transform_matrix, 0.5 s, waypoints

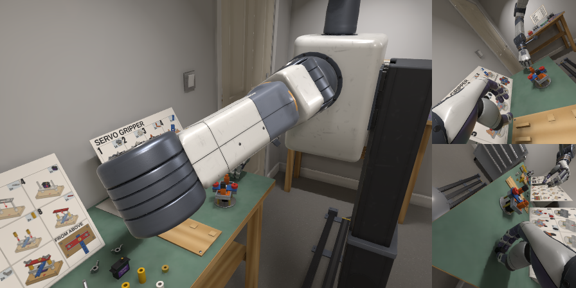R 389 -156 20, 27 0 -96, 1 100 1, 6, tips 15 35 124, 24 57 125, 6 55 125, -10 40 62, -21 39 56. L 421 225 162, 13 -38 -92, -27 87 -40, 30, tips 15 -24 125, 23 -69 126, 7 -69 125, -10 -41 66, -21 -39 60. Base. Camera -71 757 596, 48 -78 -39, -86 -52 -1
right matrix: -0.964 0.011 0.267 0.389 0.012 1.000 0.003 -0.156 -0.267 0.006 -0.964 0.020; gripper: 0.006; thumb: 0.015 0.035 0.124; index: 0.024 0.057 0.125; middle: 0.006 0.055 0.125; ring: -0.010 0.040 0.062; little: -0.021 0.039 0.056
left matrix: -0.953 -0.274 0.126 0.421 -0.302 0.873 -0.383 0.225 -0.005 -0.403 -0.915 0.162; gripper: 0.030; thumb: 0.015 -0.024 0.125; index: 0.023 -0.069 0.126; middle: 0.007 -0.069 0.125; ring: -0.010 -0.041 0.066; little: -0.021 -0.039 0.060
base: 0.000 0.000 0.000

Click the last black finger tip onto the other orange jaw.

right matrix: -0.964 0.011 0.267 0.388 0.012 1.000 0.003 -0.156 -0.267 0.006 -0.964 0.045; gripper: 0.000; thumb: 0.017 0.048 0.119; index: 0.023 0.052 0.124; middle: 0.005 0.049 0.123; ring: -0.010 0.041 0.058; little: -0.021 0.040 0.052
left thumb: 0.015 -0.024 0.124; ring: -0.010 -0.040 0.066; little: -0.021 -0.039 0.059
